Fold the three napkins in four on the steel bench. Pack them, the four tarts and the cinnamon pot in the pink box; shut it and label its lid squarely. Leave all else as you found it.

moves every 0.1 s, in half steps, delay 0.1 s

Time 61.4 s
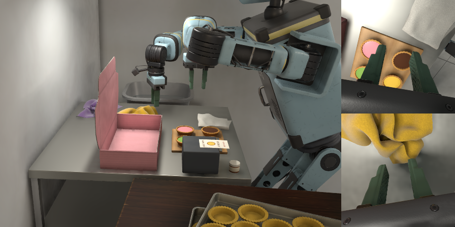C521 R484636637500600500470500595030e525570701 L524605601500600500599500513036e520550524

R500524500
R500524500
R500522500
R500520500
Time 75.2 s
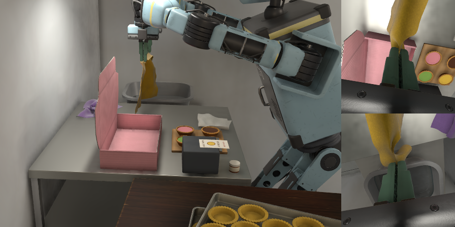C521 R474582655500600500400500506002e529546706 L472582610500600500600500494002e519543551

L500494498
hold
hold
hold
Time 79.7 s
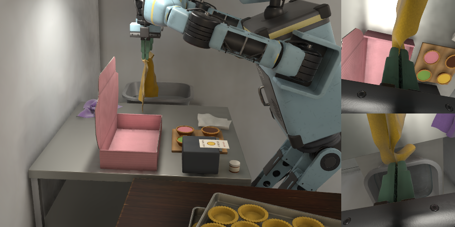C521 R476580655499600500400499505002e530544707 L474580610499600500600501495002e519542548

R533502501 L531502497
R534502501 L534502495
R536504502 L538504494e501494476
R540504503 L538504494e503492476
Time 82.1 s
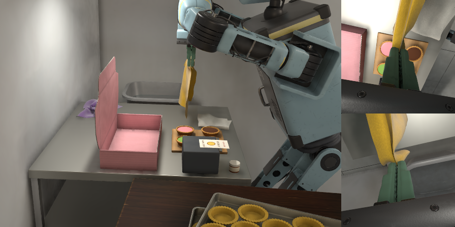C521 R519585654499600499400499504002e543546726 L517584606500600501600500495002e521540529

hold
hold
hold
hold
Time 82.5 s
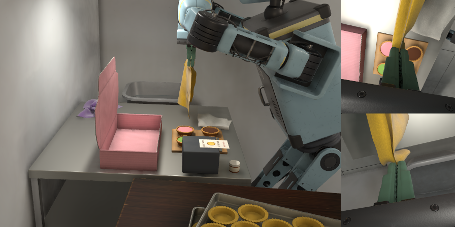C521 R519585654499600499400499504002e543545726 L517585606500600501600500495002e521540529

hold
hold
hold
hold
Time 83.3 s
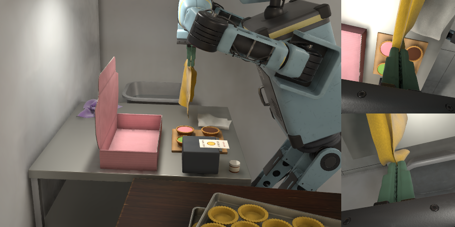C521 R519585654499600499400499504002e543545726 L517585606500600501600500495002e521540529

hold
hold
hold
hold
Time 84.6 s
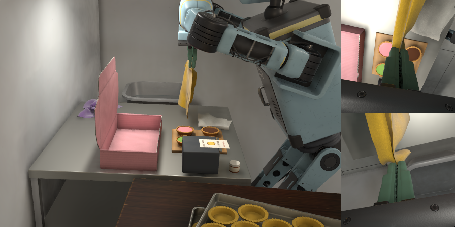C521 R520587654499600499400499504002e543546726 L518586606500600501600500495002e521541529

R510526500 L509522498
R506528501 L506524499
R500526502 L500524500
R495524503 L494524499
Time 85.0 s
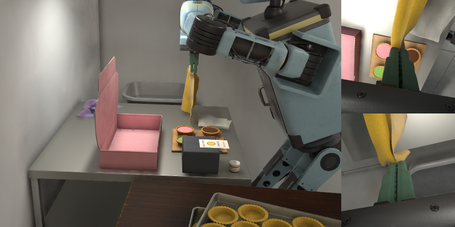C521 R522592653500600500400500505002e543548727 L520591606500600500600500496002e520543529

R487524503 L486522499
R481524502 L482524498
R479526502 L478524499
R479526504 L476524499
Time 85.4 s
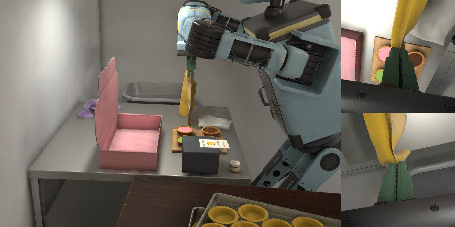C521 R518598653500600500400500504002e542552726 L516597606500600500600500496002e519547529

R477528503 L476526499
R475530503 L475528501
R471530504e495510497 L471530500
R468532505e493506492 L469532499
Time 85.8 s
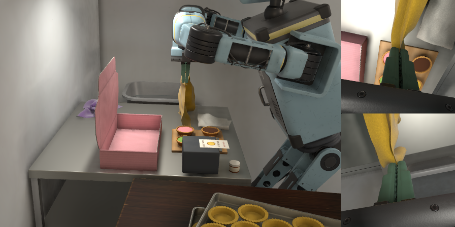C521 R513604654500600500400500504002e540555726 L510603607500600500600500496002e518551530

R467534503e492514492 L466534499
R465536502e490516490 L463534500
R462538504 L461540500
R460538506 L459538499
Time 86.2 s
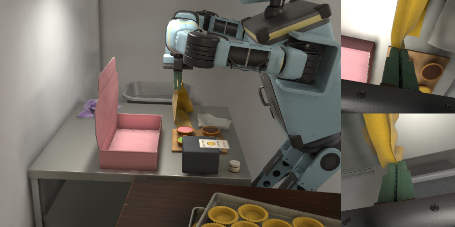C521 R505611654500600500400500504002e538558724 L503610607500600500600500495002e518555531

R458538505 L457540501
R456538503 L457540501
R456540503 L457540499500500500500
R456540505 L455538500e497514512
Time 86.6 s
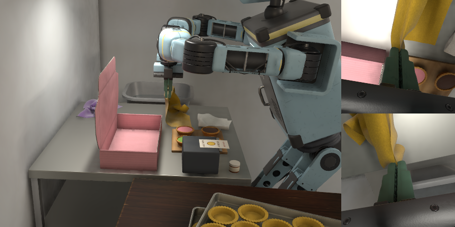C521 R497618654500600500400500504002e536561722 L495618608500600500600500495002e517559533

R458538505 L455540500
R458538505 L455538500
R458538503 L457538499
R458536503 L457536499
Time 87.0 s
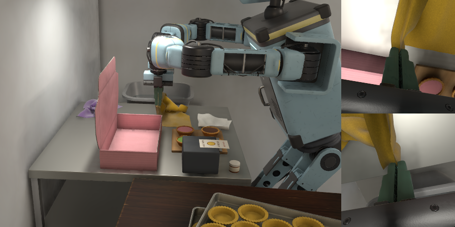C521 R488626655500600500400500504002e534566718 L486626608500600500600500495002e516563536

R458536503 L459536499
R460534504 L459534499
R464532504 L461532500
R466528505e488508479 L465530501
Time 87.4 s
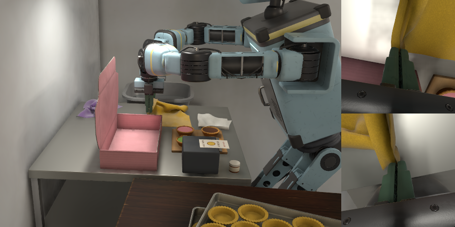C521 R479634655500600500400500504002e531570713 L477633608500600500600500495002e516568541

R469526503e487506477 L469528499
R471524502 L469524499
R475522503 L474520498
R479518504 L478518499
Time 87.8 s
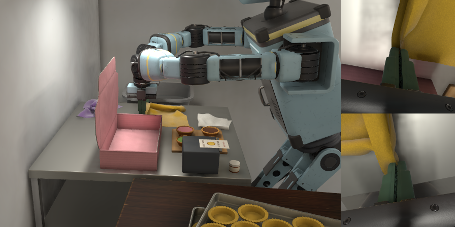C521 R473639655499600500400499504002e528572709 L471639609500600500600500495002e516572546

R483514502 L482514500
R487510503500500498500 L486510499
R493506503
hold
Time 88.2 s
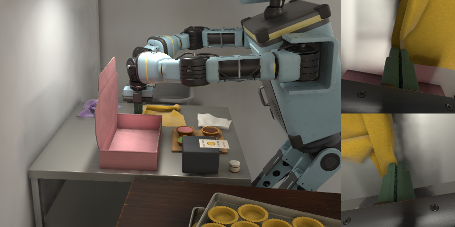C521 R469642656500600500400500504002e527574706 L467642609500600500600500495002e516574549

hold
hold
R495502503502500500512
R493502503502500500525
R492500500500500500500
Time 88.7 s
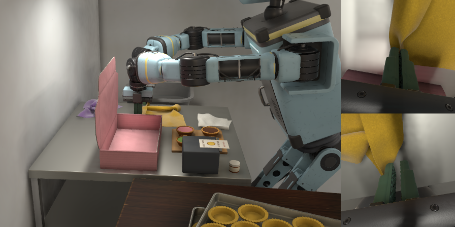C521 R469642656500600500400500505016e527574705 L467642609500600500600500495002e516574549

R490498500500500500507
R490494500 L500500502
R492488500500500500505
R493478503
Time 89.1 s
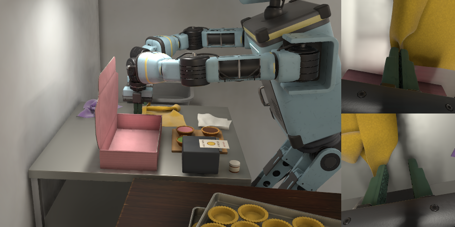C521 R467641656500600500400500504035e526574704 L467642609500600500600500495002e516574550

R495470505500500500505
R495466505
R497466505
R503466507
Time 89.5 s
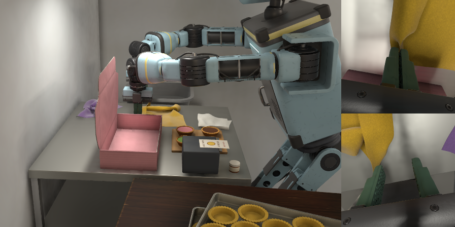C521 R466634657500600500400500504041e526571704 L467642609500600500600500495002e516574550

R510464508500500500504
R520460511e511474525
R528458512e515472532
R534456514e520474537
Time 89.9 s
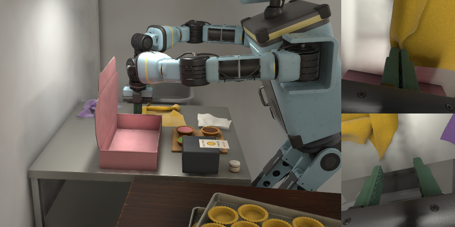C521 R469625659500600500400500504045e528566709 L467642609500600500600500495002e516574550

R540454515500500500504
R544452516
R546456514
R546458514
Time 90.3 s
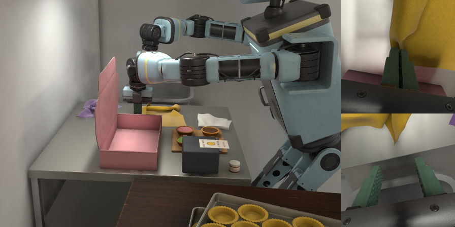C521 R478617662499600500400499505049e532562715 L467642609500600500600500495002e516574550

R544460514500500498505
R540464513
R537470510
R529476508
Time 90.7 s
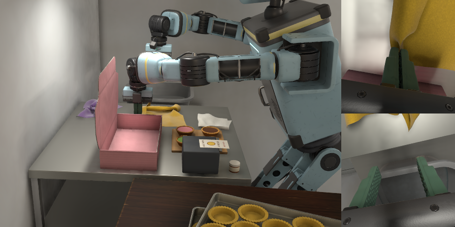C521 R487608665500600500400500504054e537559722 L467642609500600500600500495002e516574550

R521482507
R511492505
hold
hold
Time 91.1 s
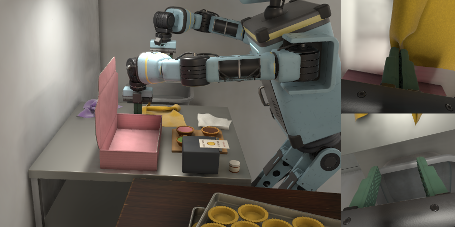C521 R491605666500600500400500505054e539557725 L467642609500600500600500495002e516574550

L500500500500500500510
hold
hold
hold
L500500500500500500512
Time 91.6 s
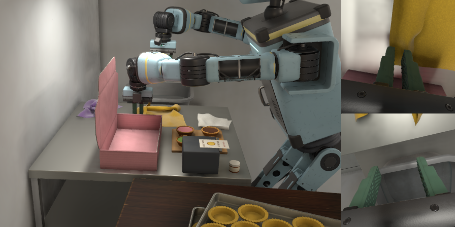C521 R491605666500600500400500504054e539557725 L467642609500600500600500495012e516574550

hold
L500498500
L500492500
L500482500500500500504
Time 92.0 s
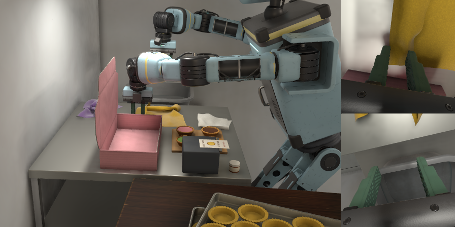C521 R491605666500600500400500504054e539557725 L467642609500600500600500495024e516574550

L502470500
L502464498e497474493
R502502498e503492503 L502464498
R505504495500500502497e503494503 L504468499500500500503
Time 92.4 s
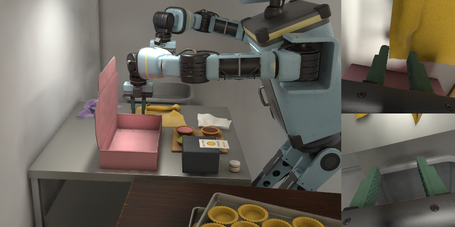C521 R491605666500600500400500504054e539557725 L467635609500600500600500495028e516569548

R510508492 L510474500
R514516491 L518484500
R515522487 L529486498
R518524483 L540486496
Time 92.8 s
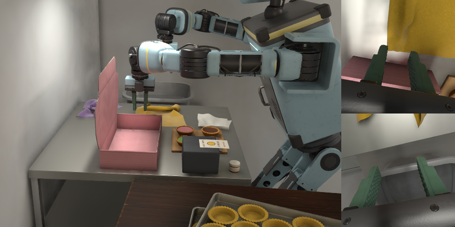C521 R493607665499600500400499504054e540557725 L470630609500600500600500495031e516567546

R522526482500500498497 L550486495
R525528481500500500495 L559488494500500498503
R525530479 L564490496
R525530479 L569490495
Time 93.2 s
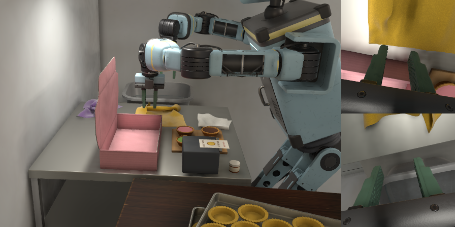C521 R497613661500600500400500505046e539560725 L480627607500600500600500495034e516565539

R525530479 L569490493e505486466
R525530479500500500497 L569490493e504484472
R525528481 L567492494
R522528482 L564496496
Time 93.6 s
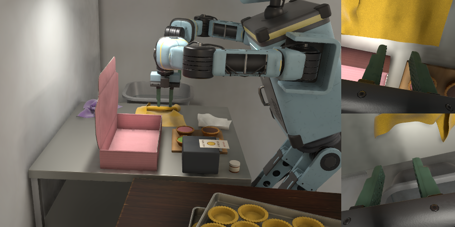C521 R503620656500600500400499504043e538564724 L497625606500600500600500495034e517563530

R520524484e495504493 L556494496
R518522485498500500496 L550496495500500500503
R513514488 L540496496
R510512492 L529498498
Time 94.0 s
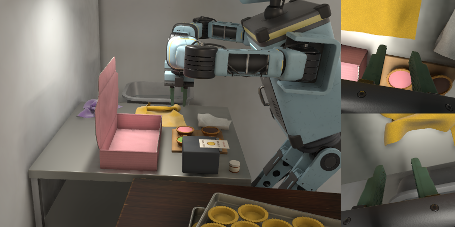C521 R507625652500600500400500505039e537565723 L509624605499600501600501495037e518562527

R505506497 L515500499
hold
L500500500
R500500500
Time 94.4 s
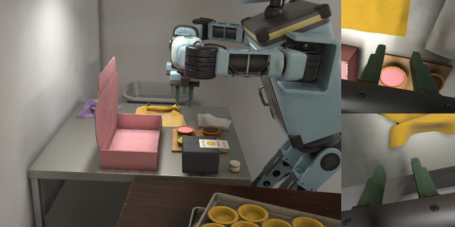C521 R508626652500600500400500505039e537566723 L512624604500600500600500495037e518562527

R500500498 L500502500
R503504497 L500508502498498500500
R504510493500500500497 L497516505498496500497
R506514491 L496524507500494500500
R506516489500500500497 L497530505502492500500
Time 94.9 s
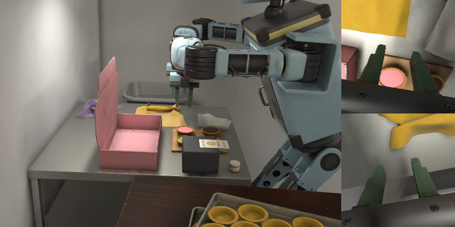C521 R509627651500600500400500504038e537566723 L511625605500600500600500497034e517563528

R507518487 L497532505500490500500
R507520487 L496534507500492500500
R506522489 L498534508500492500500e498514510
R506522491 L496532507500492500500e498512510
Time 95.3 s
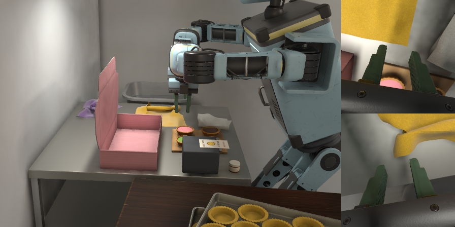C521 R510632648500600500400500505035e535569720 L511633607500600500600500504034e517568530

R506522493500500500497 L497528505e499512506
R503522497 L500526502500498500500
R500522498 L500524500
R500522500 L500520500
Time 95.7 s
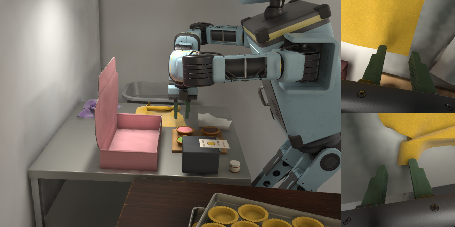C521 R511637647500600500400500505032e535572719 L510639608500600500600500507034e517571531

R500524500 L500518500
R500526500 L500518500
R500526500 L500518500
R500524500 L500516500
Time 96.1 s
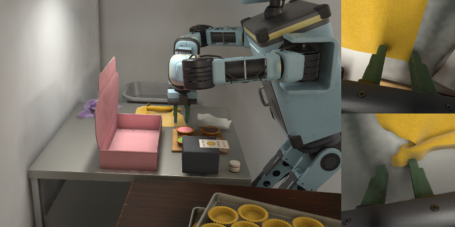C521 R511641647500600500400500505032e535574719 L510643608500600500600500507034e517572532

R500518500e497502493 L500510500
R500512500 L500506500
R498506500 L500504500500498500497
hold
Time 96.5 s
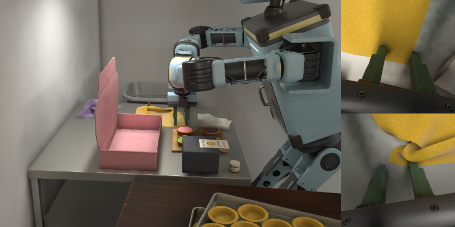C521 R511645647500600500400500505032e535575719 L510645608500600500600500507034e517574532

L500504500500500500500
hold
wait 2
R500504498500500498497 L500504500500500500496
R501504496500500498491 L500504500500500500490
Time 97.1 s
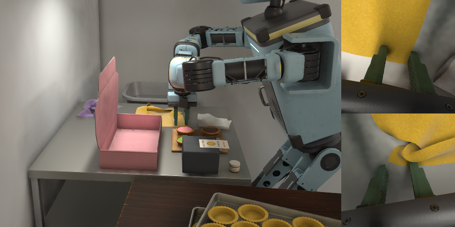C521 R511645647499600500400499505032e535575719 L510645608500600500600500507031e517574532

L500504500500500500490
L500504500500500500490
hold
hold
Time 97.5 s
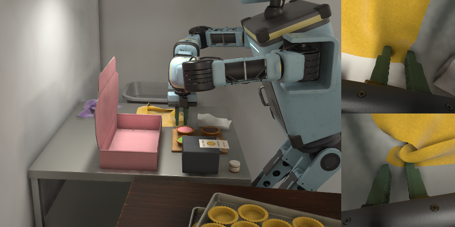C521 R511645646500600500400500505023e534575718 L510645608500600500600500507021e517574532

hold
R502504500500500500492 L500504500500500500494
hold
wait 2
R500504502500500498496 L498504500500500500494
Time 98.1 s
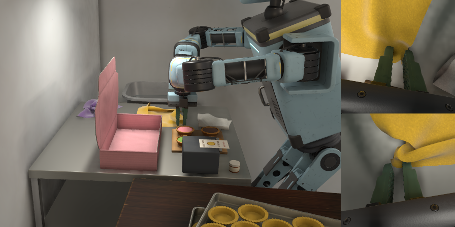C521 R511645646499600500400499505015e534575718 L510645608500600500600500507016e517574532

hold
hold
hold
R502504500500500500496 L500504498500500500497
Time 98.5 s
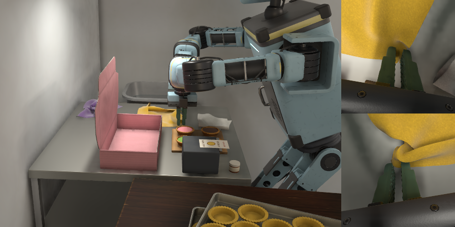C521 R511645646500600500400500505011e534575718 L510645608500600500600500507009e517574532

hold
R500504502500500498503 L500504500498500500504
R500504502502500498495 L500504500498500500495
hold
